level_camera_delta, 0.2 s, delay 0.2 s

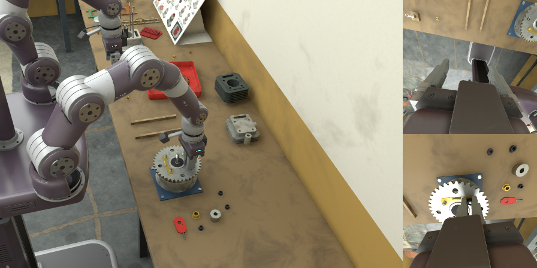R 55 1089 995, 0 100 0, 42 0 -91, 12. L -213 888 1225, 0 100 1, 32 1 -95, 94. Base. Camera 1199, 6 69 72, 100 -9 0

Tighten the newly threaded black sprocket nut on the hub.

R498500499500607501488 L500500500 B500500500
